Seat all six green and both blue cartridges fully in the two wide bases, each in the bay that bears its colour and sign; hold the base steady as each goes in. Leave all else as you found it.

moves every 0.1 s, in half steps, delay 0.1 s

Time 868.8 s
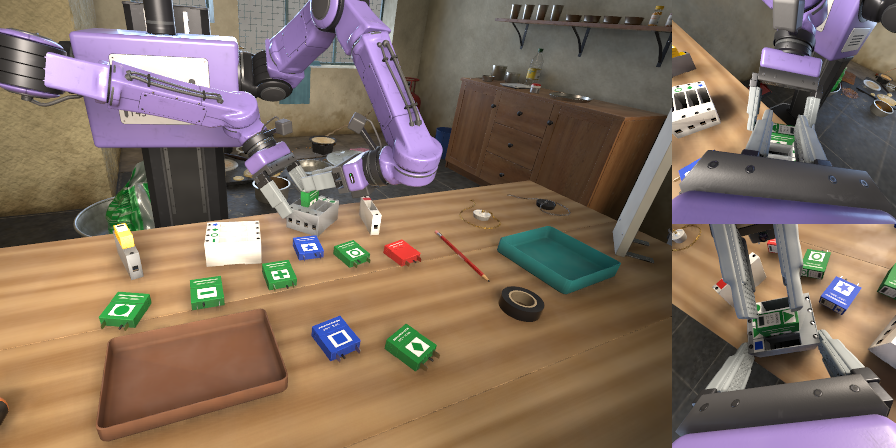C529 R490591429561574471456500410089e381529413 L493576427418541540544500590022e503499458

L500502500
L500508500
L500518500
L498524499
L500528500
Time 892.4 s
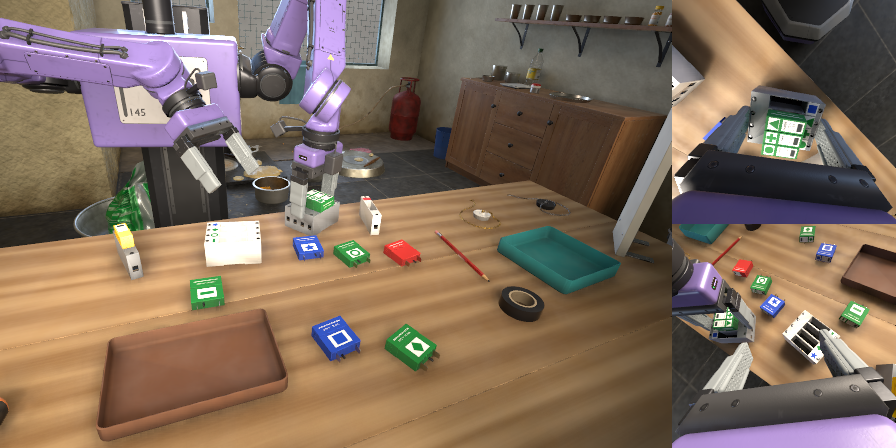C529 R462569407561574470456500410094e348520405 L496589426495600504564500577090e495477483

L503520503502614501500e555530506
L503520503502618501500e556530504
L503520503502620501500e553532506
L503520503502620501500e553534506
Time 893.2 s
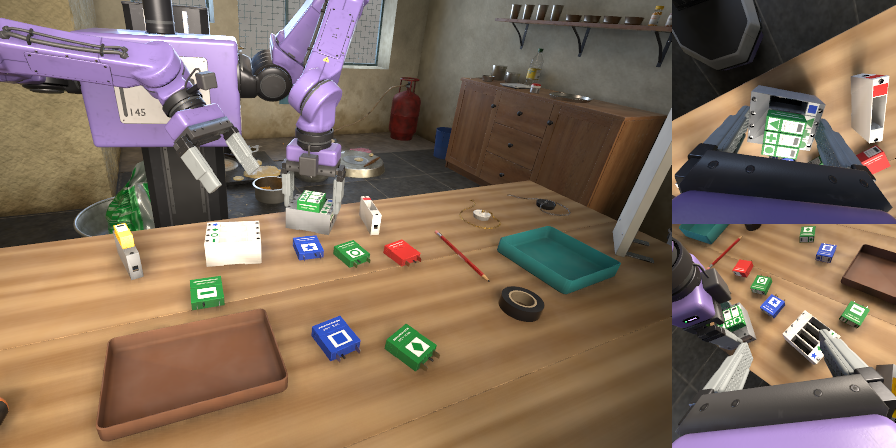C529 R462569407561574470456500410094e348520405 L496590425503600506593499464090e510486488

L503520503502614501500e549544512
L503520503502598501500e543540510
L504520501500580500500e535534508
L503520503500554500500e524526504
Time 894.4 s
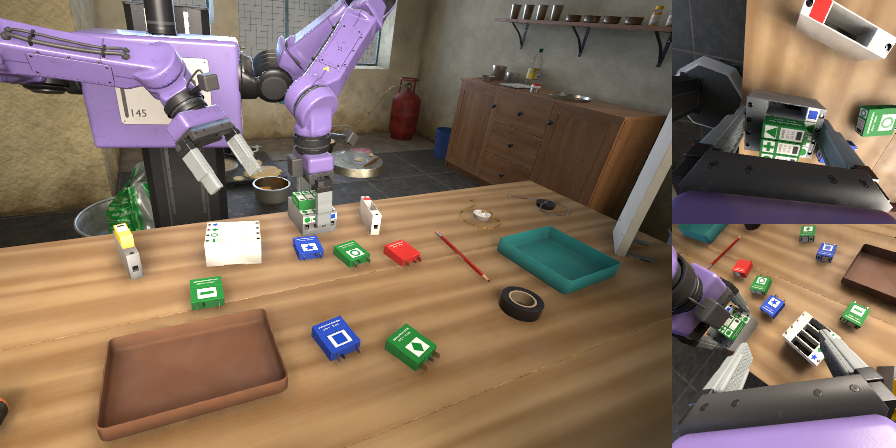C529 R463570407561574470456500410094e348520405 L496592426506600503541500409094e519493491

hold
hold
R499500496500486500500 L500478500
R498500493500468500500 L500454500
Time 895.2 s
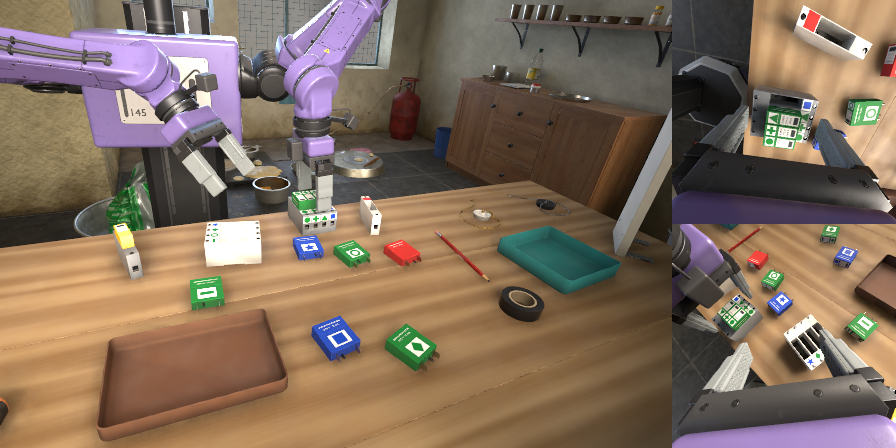C529 R462570405565575491487499401094e342526403 L496581425506600502543499409067e517490496

R496498473503408499500 L511478394486432523500
R498500480501424496500 L516494362478412526500
R499498489501450498500 L518500337469398528500
R499498496501472498500 L517502326464390524500
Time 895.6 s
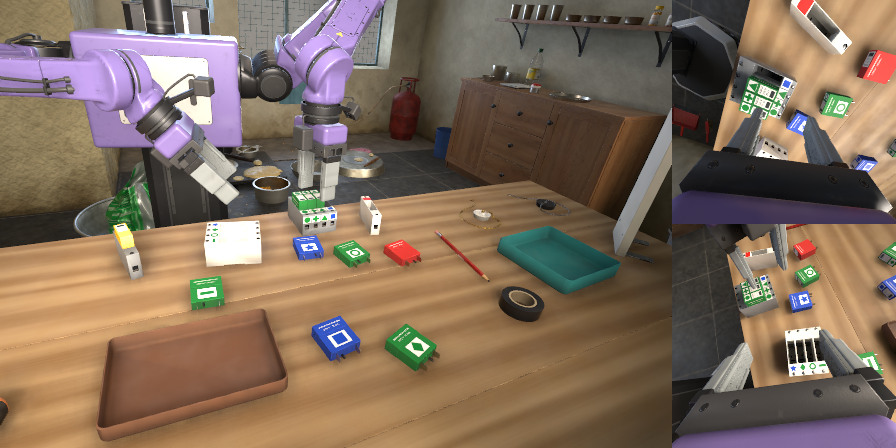C529 R462570401562575523534500406094e345534402 L498577408495600495572500431058e514490486

L517508320459388520500e453502408
L517518320456388512500e433500399
L518528318453388507500
L519532321454386499500
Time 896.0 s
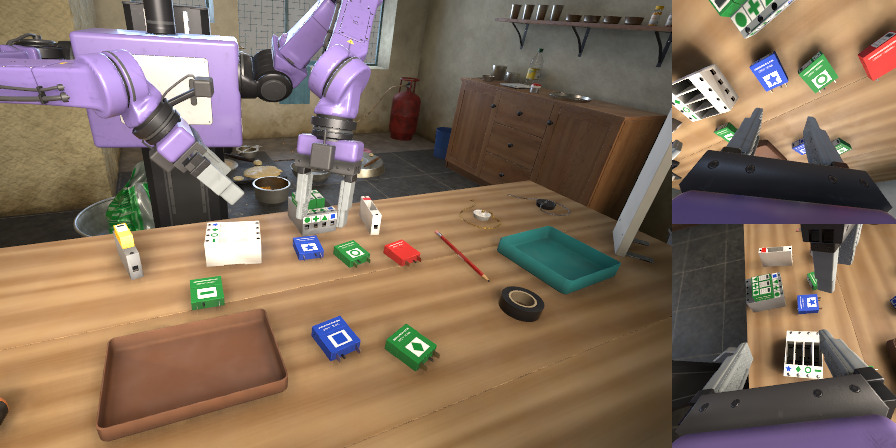C529 R462569400561574528542500409094e346534402 L501578381496596471599499485058e505490470

L517532333456394493500
L513532350459406490500
L505526386468430489500
L503520423477454492500
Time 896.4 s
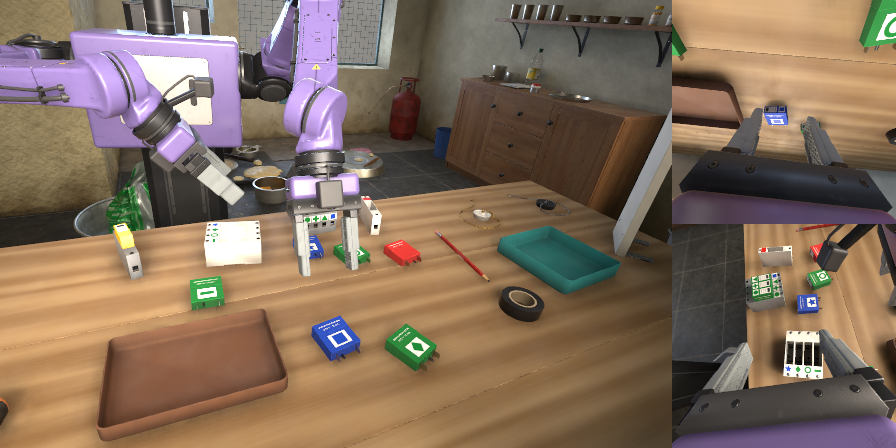C529 R461569400561574528542500409094e346534402 L505584355521587456591499541058e482495450

R501500503 L500510458487476494500
hold
L502500494497496497500
hold
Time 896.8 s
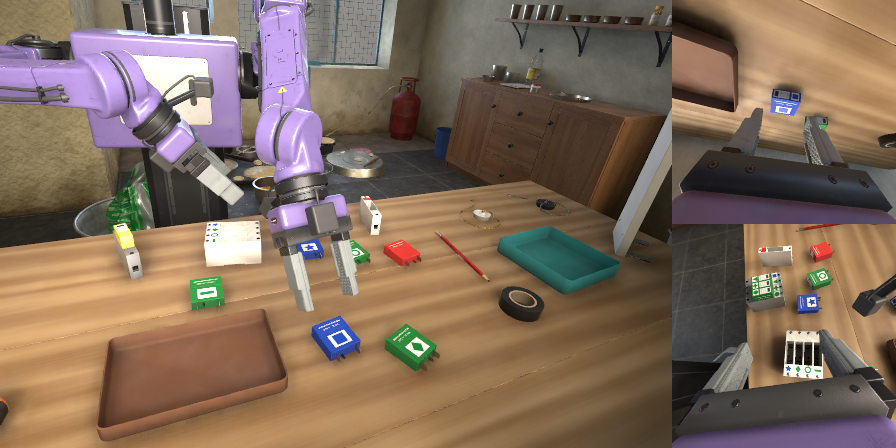C529 R462569400561574528542500409094e346534402 L505585348530583454584499554058e475499445

hold
hold
L499512502
L497526503499500502500
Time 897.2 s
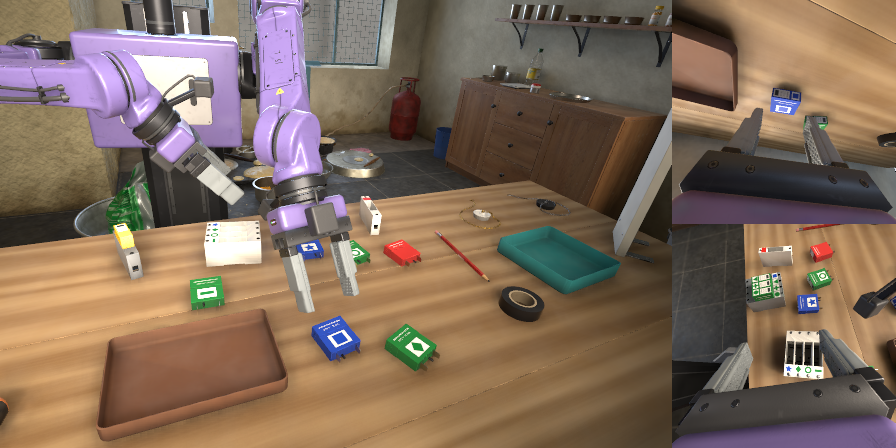C529 R462569400561574528542500409094e346534402 L505586348531583454584499554058e475499445

L497542503
L497552503
L499552502
L499546502498500499500
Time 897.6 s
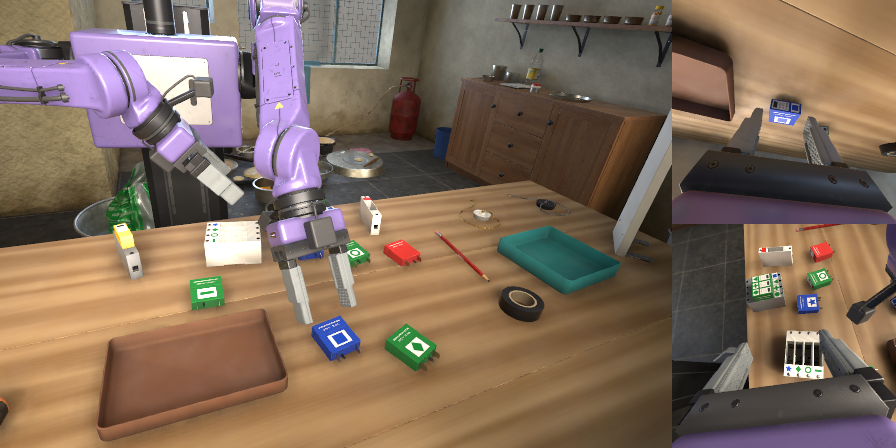C529 R462569400561574528542500409094e346534402 L505593348530583454584500554058e474502443

L500528500
L499516502498500499472
L500504500
hold
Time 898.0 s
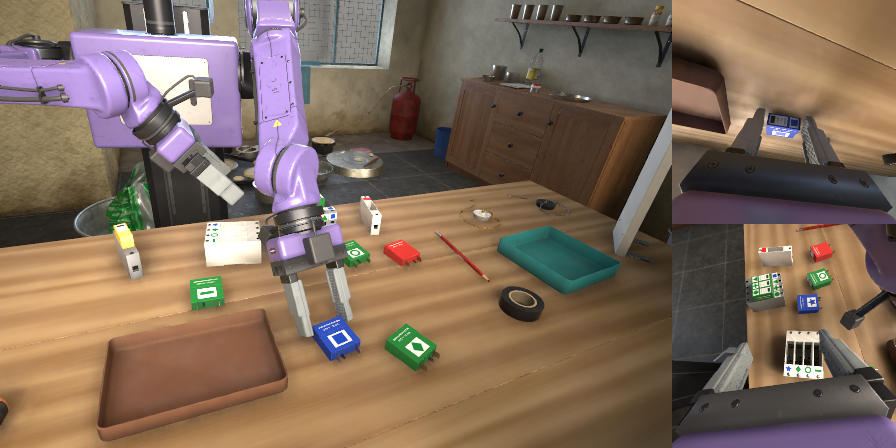C529 R462569400561574528542500409094e346534402 L505597348530583453584500554044e473503442

hold
L500498500
L500490500
L499474502502500501500
L500442506503496503500
L500410519508490507500
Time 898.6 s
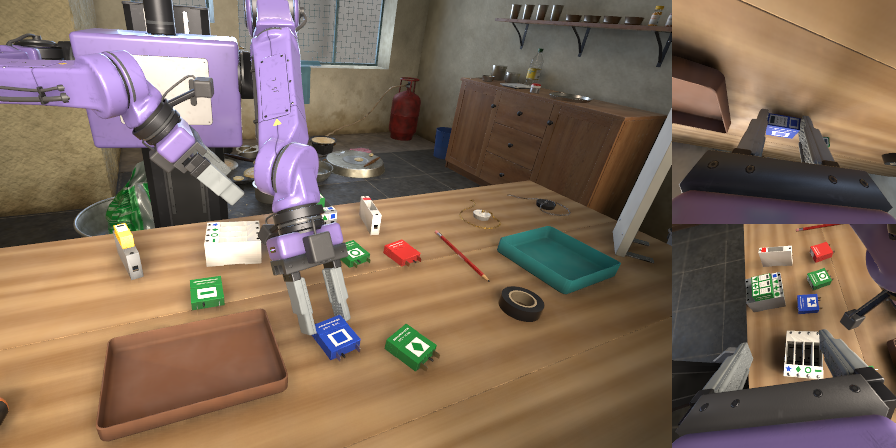C529 R462570400561574528542500409094e346534402 L505595348530583453584500554044e474502443

L500386551522474516500e530438548
R503500503 L498372586536458529500
R514500513 L497368626549438548500
R535502529 L495368655556424564500
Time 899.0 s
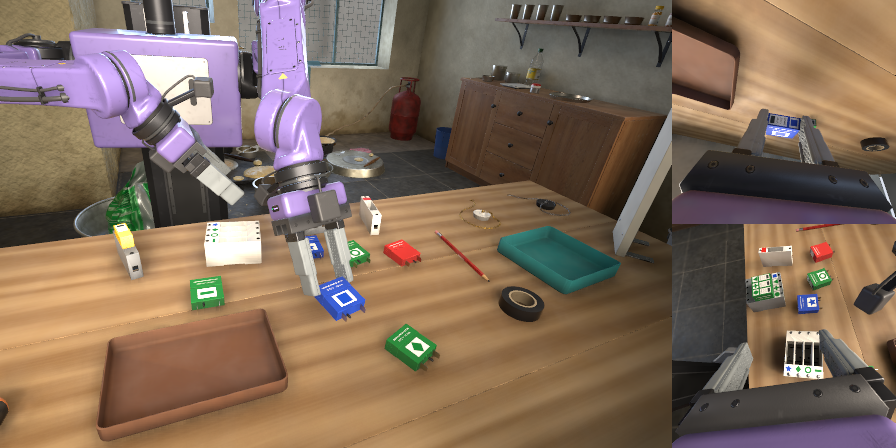C529 R462569400561574528542500409094e347534402 L505578356528590467575501566044e478492451

R567512552 L493384673557414579500
R593524574 L493404681552412588500
R613540590 L494446684541412596500
R618548593 L496486685529412601500
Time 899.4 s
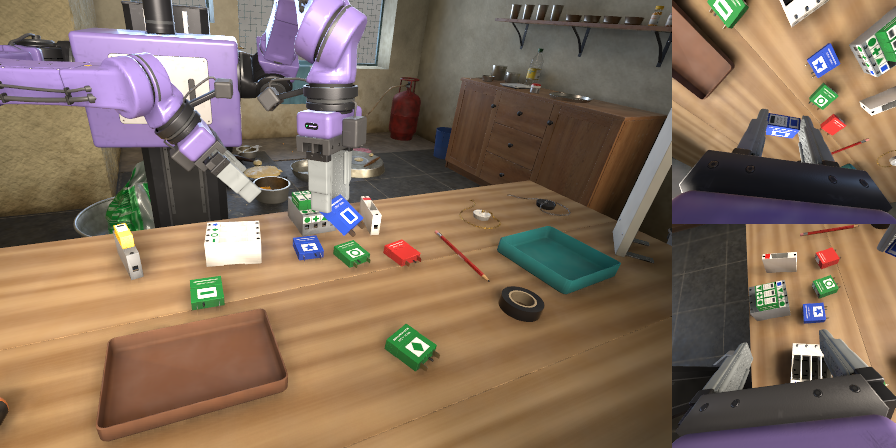C529 R472572408560574528542501409094e357535404 L503560382495600499536503593044e490484465

R600548583 L495518687517410603500
R577540565 L493532681505412601500
R544526538 L485536662498424592500e563494655
L483536636490436577500e494474587
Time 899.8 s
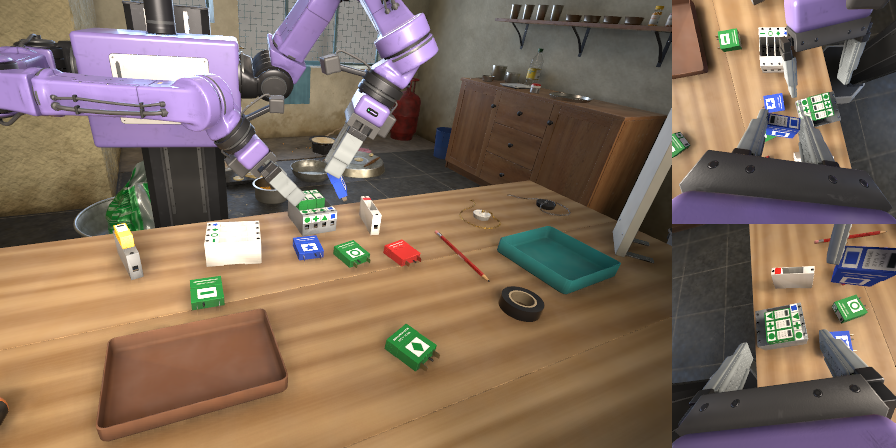C529 R487579421560575528542501409094e371537407 L503562411445583490487503599044e509483493

R505502504499500497500 L487528599489450556500e455464527
L496520562490464535500e459472503
R499500497 L501510534494478519500e477486499
Le492496497
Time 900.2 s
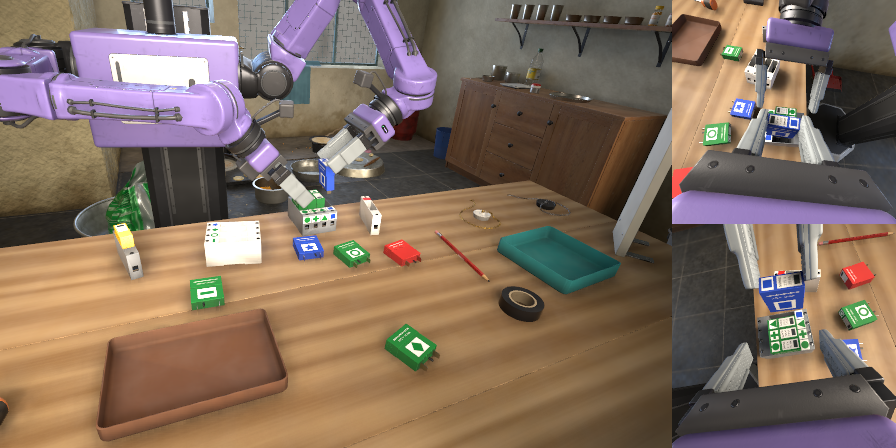C529 R488580422561574528542500409094e371538407 L501566427428562469461501592044e503478496

hold
L499502502
hold
hold
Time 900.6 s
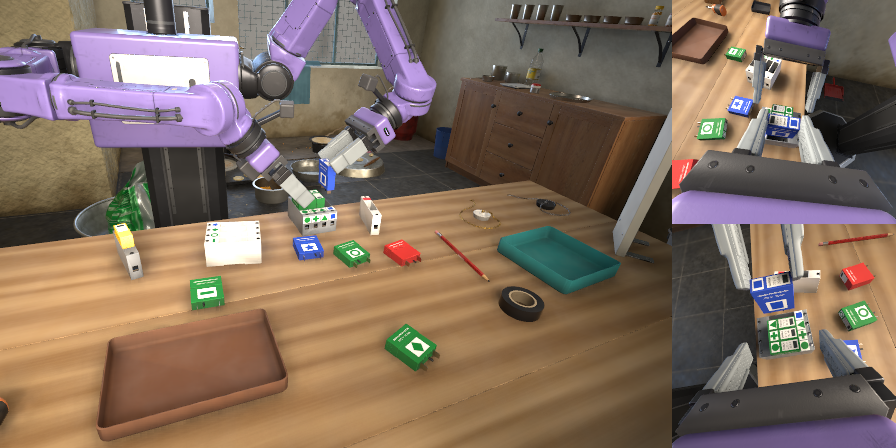C529 R489580423561574528542500409094e371538407 L501567428427560466458500591044e502478496

hold
R500502500
R500512500 L500502500499500502500e498500493
R498526499500502500500 L499506502e497500484
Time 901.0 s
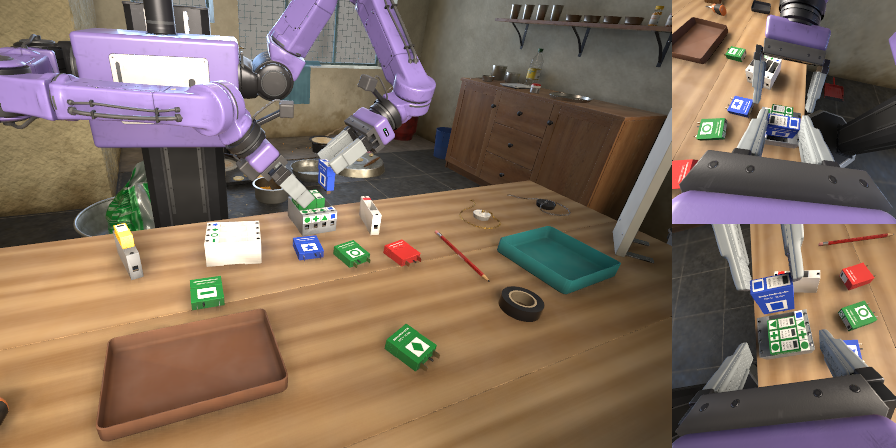C529 R489580423561574528542500409094e371538407 L501567428427560466458500591044e502478496

R499542502 L499510502e495500477
R499552502 L500514500e494500475
R499554502 L498514499e492500474
R500546500 L500512500e491502476
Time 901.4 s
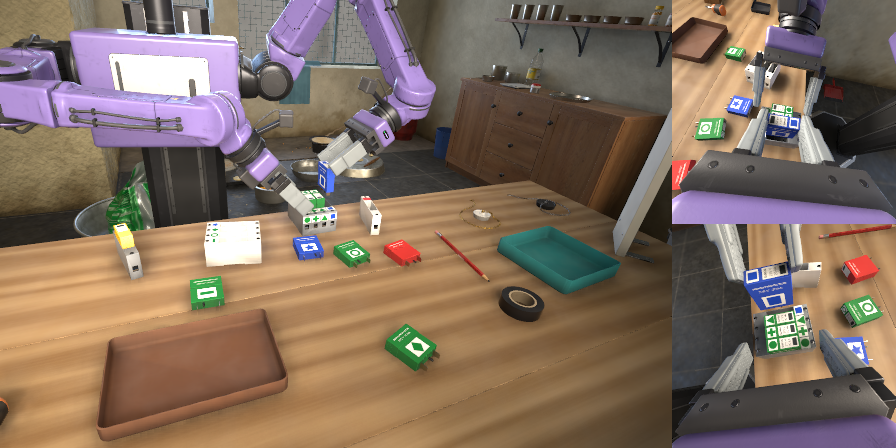C529 R489586423561574528541500409094e371541407 L501569428427559466458500591044e502478492

R498532499
hold
L500500500
R500500500500500500484
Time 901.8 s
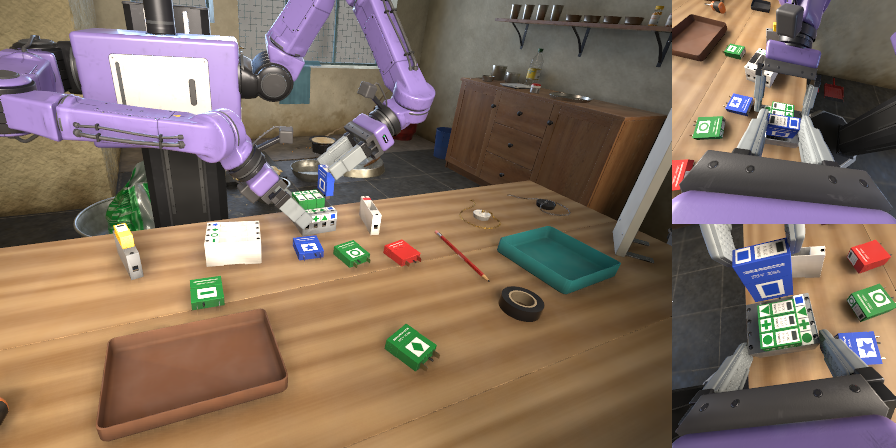C529 R489591423561574528541500409094e371544408 L501570428427559466458500591044e501478490

R500500500
hold
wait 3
L498506499500502500500e498502489
L498514499e496502480
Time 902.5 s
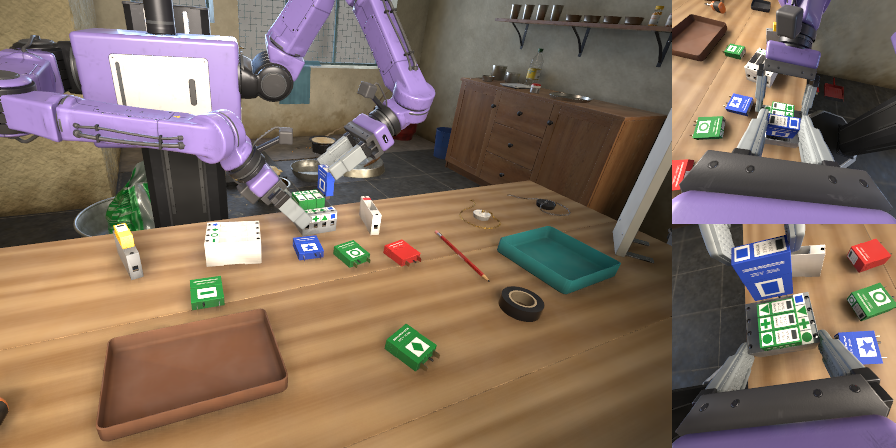C529 R489591423561574528541500409089e371544408 L501570428427559466458500591044e501478490

L498522499e495504471
L500526500e498506470
L500528500e501508473
L500528500
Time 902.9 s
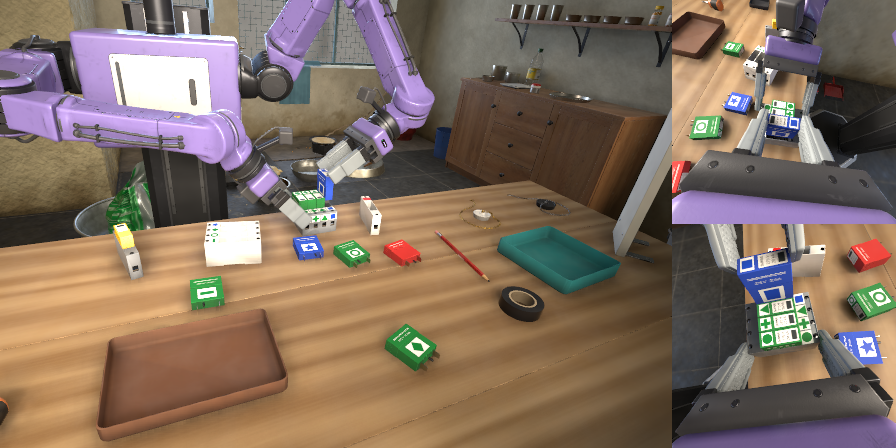C529 R489591423561574528541500409089e371544408 L501573428426559467459500591044e500479485

L500528500
L500528500
hold
L500512500
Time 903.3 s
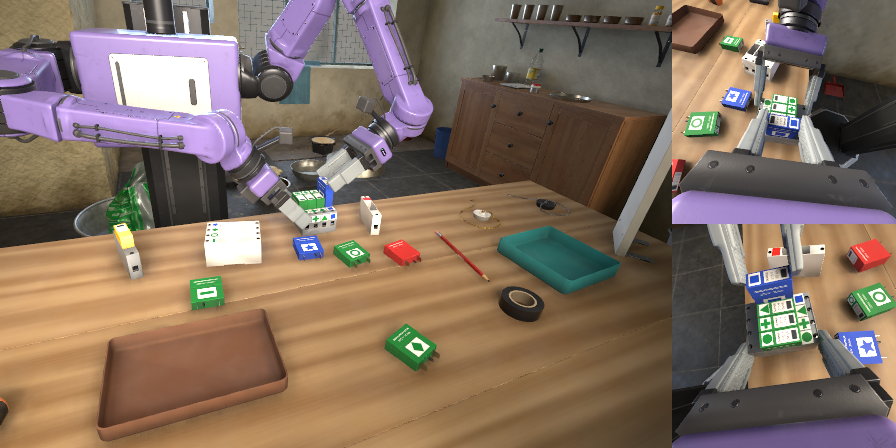C529 R489591423561574527541500409089e371543408 L501577428427559467459500591044e502481483

hold
hold
hold
L500510500
L500522500
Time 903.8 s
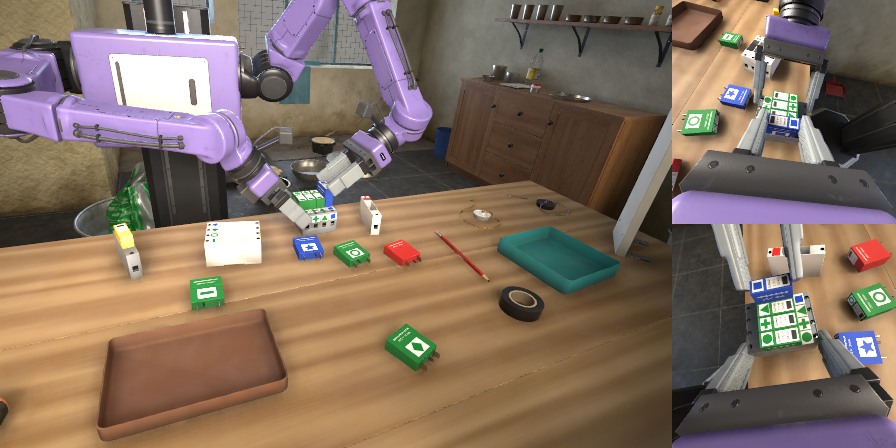C529 R489591423561574528541500409089e371543408 L501578428427559467459500591044e502481483

L500530500
L499532502
L500530500
L498530499
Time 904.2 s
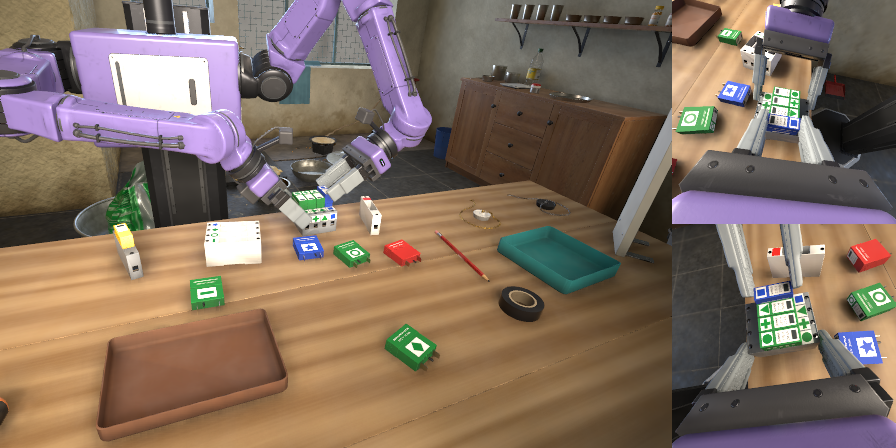C529 R489591423561574527541500409089e371543408 L501582428426559466459500591044e505483482

L498530499
hold
hold
hold
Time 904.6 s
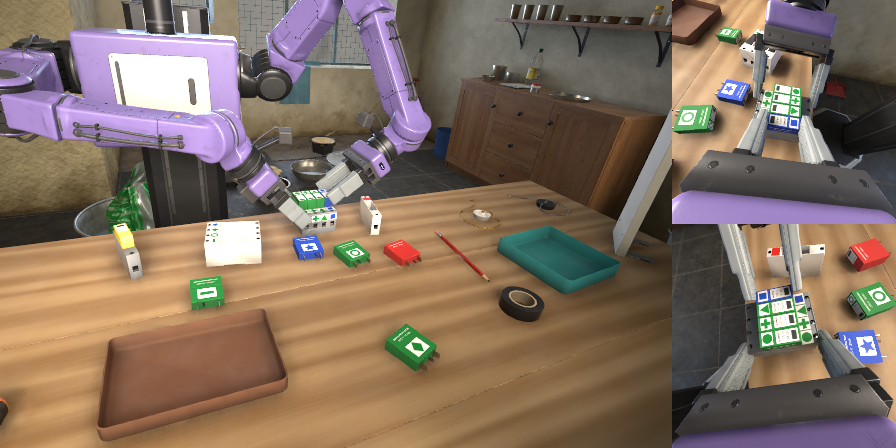C529 R489591423561574527541500409089e372543408 L501583428426558466459501591044e506484481

L500510500
R500500500500498500510 L500502500503500497514
L500500500
L498496499
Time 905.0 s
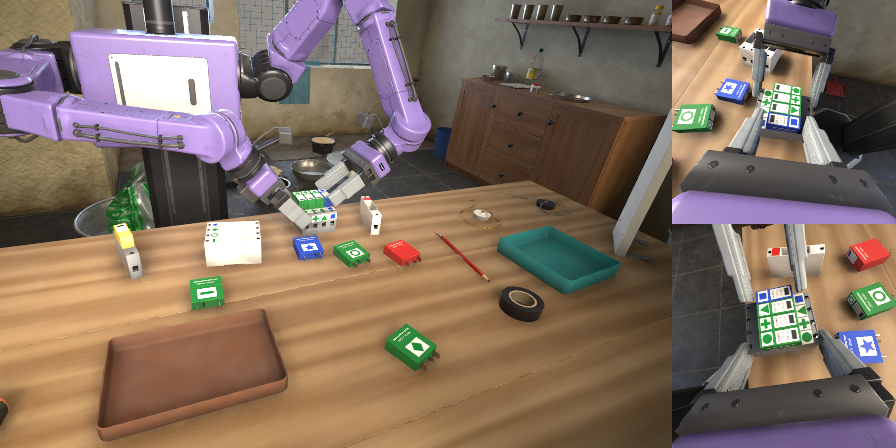C529 R489592423561574527541500409094e371544408 L501584428426559467459500591058e505484481

hold
R499494502
R500480500 L500490500
R498456499 L501480498
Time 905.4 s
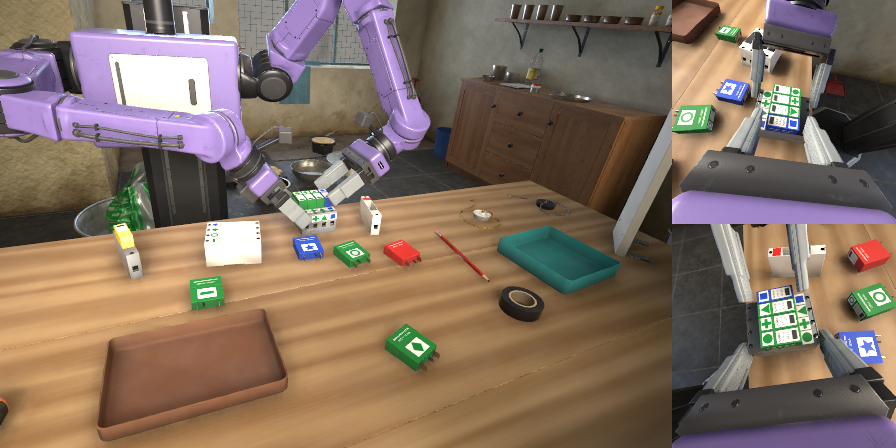C529 R489591423561574528541500409094e371543408 L501583428427559467459500591058e505483481

R484422497499502502500 L497466497501504498500
R461396495499506502500 L490460492502512494536
R415384488499514504500 L475466481505530485500e456484474
R370394479501522504500 L459478465507552475500e441490444
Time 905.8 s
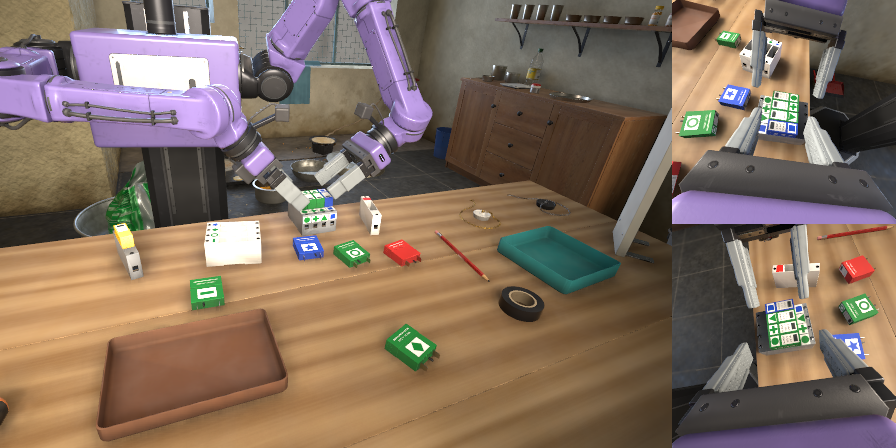C529 R484577422561575525539500408094e366535406 L500577427426561471464500593091e501481482

R334424473500528506500 L440490448507578462500e418498417
R316458471499532508500 L424496432504596453500e402504405
R313484472499532508500 L415500427497608446500e384508407
R321498474499530508500 L412502423489614446500e372510418
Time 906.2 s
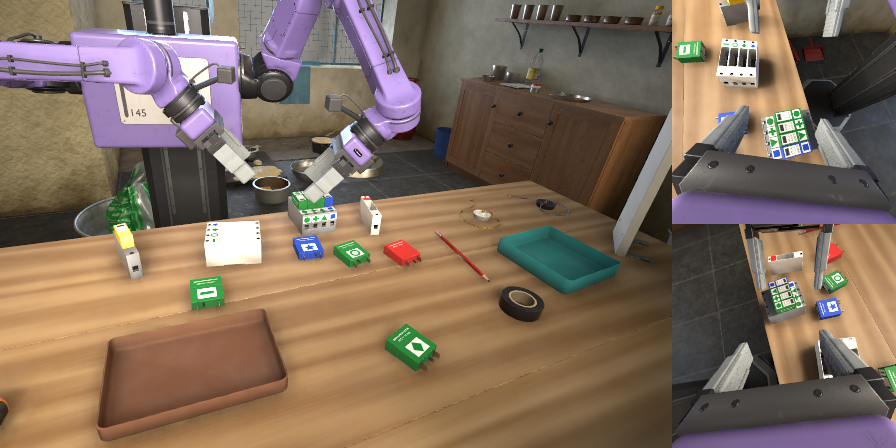C529 R457567417562577515523500403094e339527403 L490576418438578506510500599094e487480468

R354502482500524506500 L410508423480616447500
R396504488500518506500 L410510423473616450500
R443502493 L411514421464616456500
R473502497 L416518425460612463500e421500496
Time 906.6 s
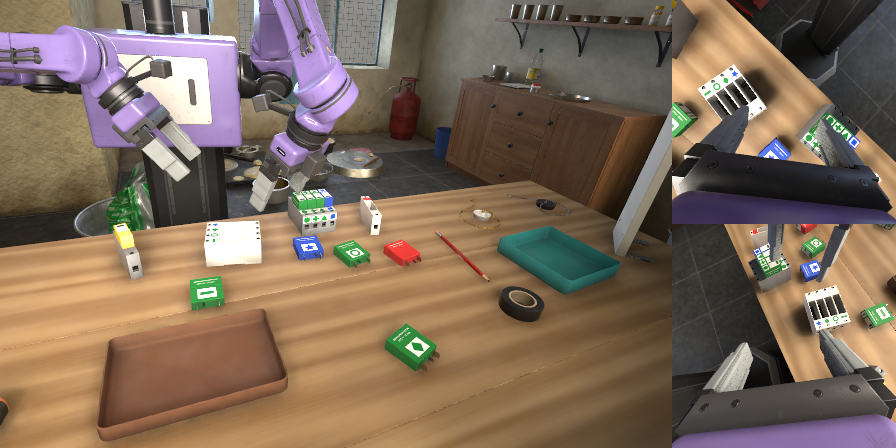C529 R438567414562578507511500401094e320526408 L476577405474593525568500574094e467482459

R492502499 L423518429457604472500e455494508
L432516439460590480500e476492513
L452510454468566489500e483492511
L470506471479542495500
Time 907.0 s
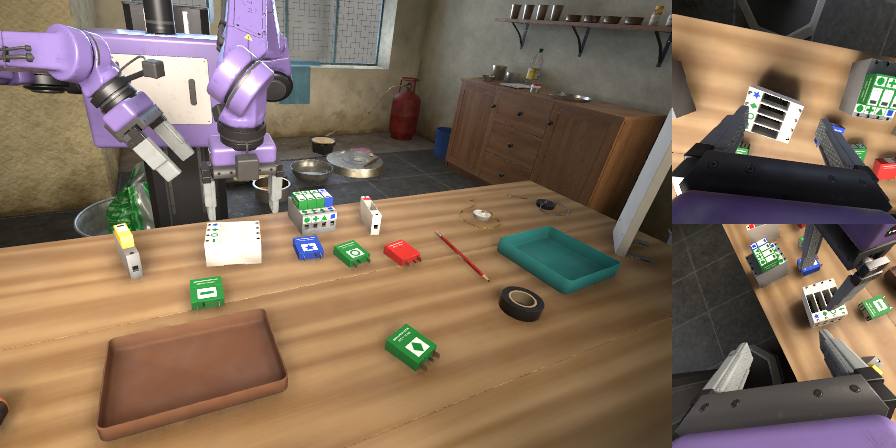C529 R437567414561579507511500401094e319526408 L465580395497599512596499529094e460482460

hold
hold
L498502499
hold
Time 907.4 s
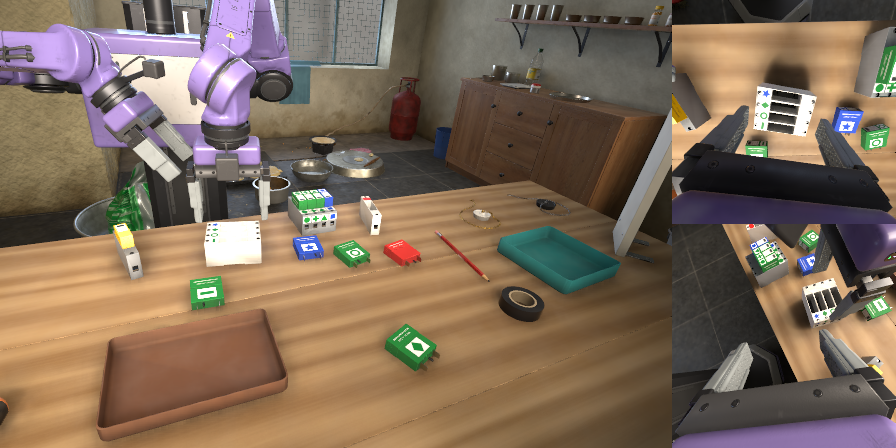C529 R437567414561579507511500401094e319525408 L463581393499600507598500521094e459481460

hold
hold
L502512501
L502524501
L502542501
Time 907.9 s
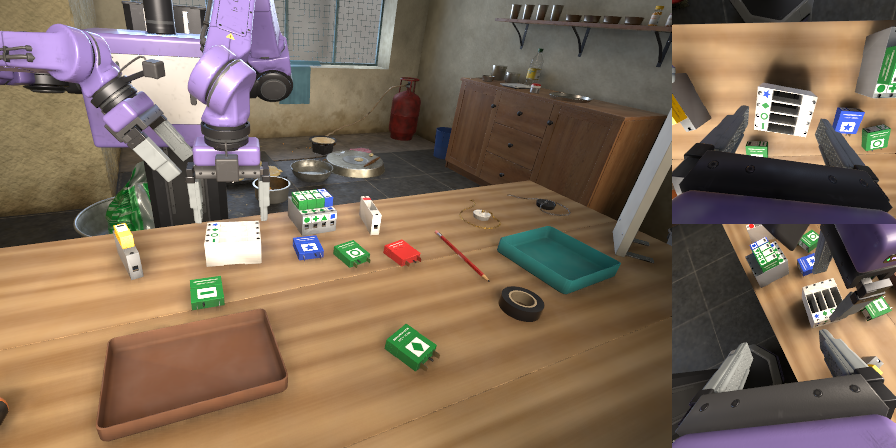C529 R437567414561579507511500401094e319525408 L463582393499600507598500521094e459482460

L500550500
L500552500
L500546500498498499484e508516482
L500530500
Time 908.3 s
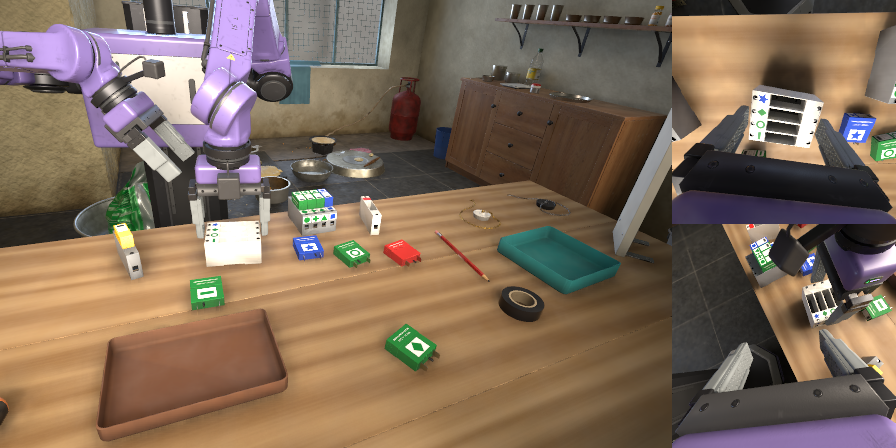C529 R437567414561579507511500401094e319525408 L463590393499600507598500521092e460485456

hold
L499514502500500500500
L499514502500498500500
L500514500500492500500
L500514500500480500500
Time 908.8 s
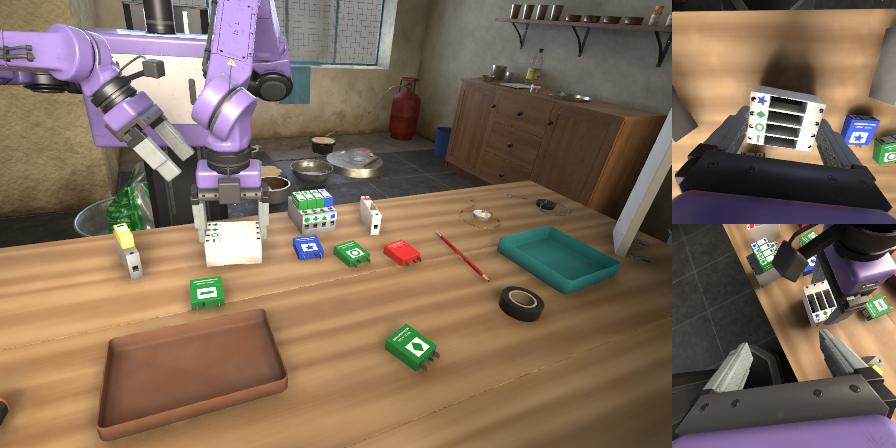C529 R437567414561579507511500401094e319525408 L463590393499600507598500522090e461485456

L500514500500456500500e497504497
L500514500500434500500e499502497
L500514500500418500500e496502499
L500514500500410500500e501500498
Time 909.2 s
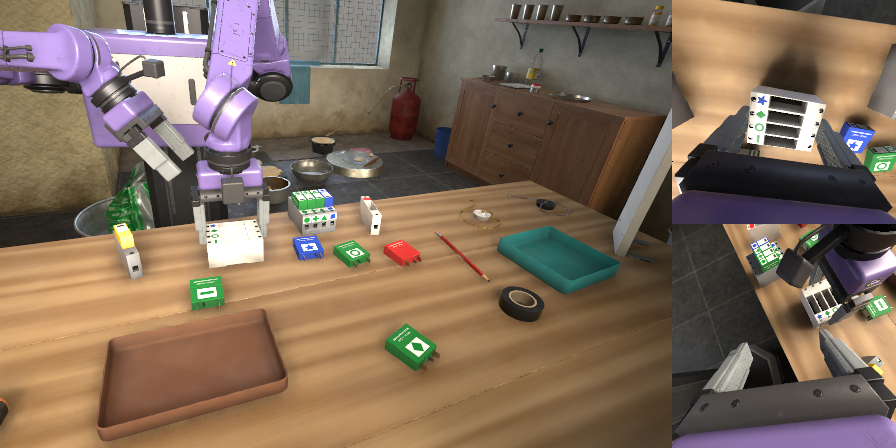C529 R437567414561579507511500401094e319525408 L463590393497600506590500543090e460485456

L500514500500406500500e494500500
L500514500500410500500e498500499
L500514500500426500500e502500501
L500514500500448500500
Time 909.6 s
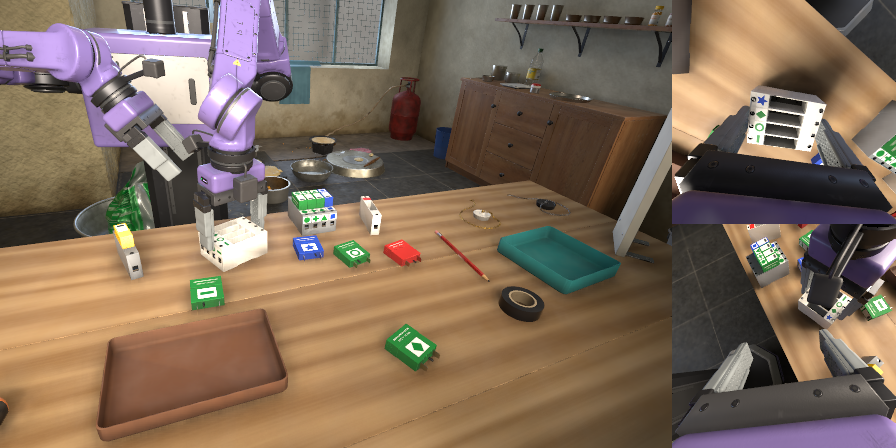C529 R437567414561579507511500401094e319525408 L463590393495600504560500580090e460484457

L502514501500470500500
L500514500500484500510
hold
hold
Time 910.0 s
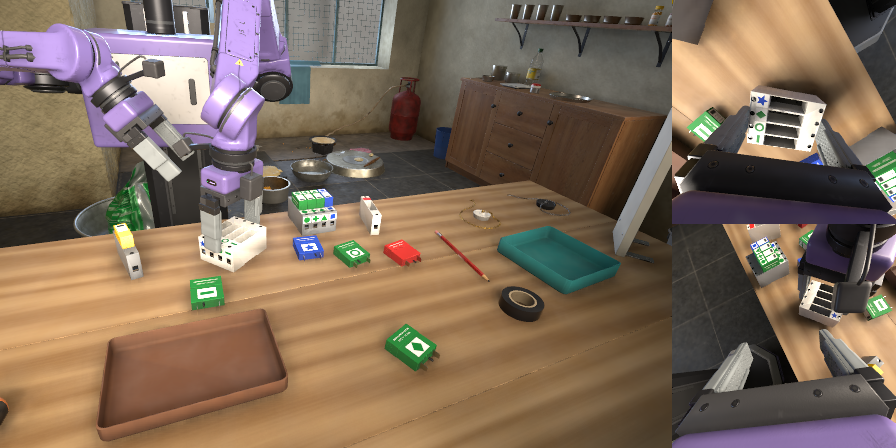C529 R437567414561579507511500401094e319526408 L463591393494600503545500589094e460484457

hold
hold
hold
hold
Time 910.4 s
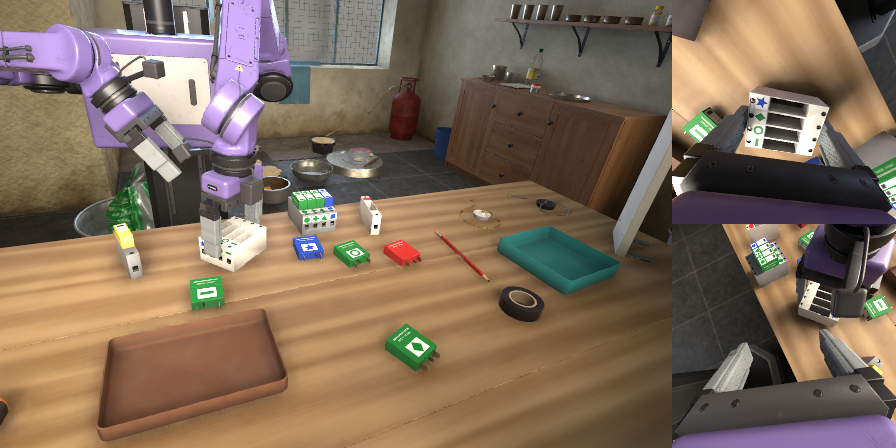C529 R437567414561579507511500401094e319525408 L463592393494600503544500590094e460484457

hold
L500488500
L499476502
L499460502
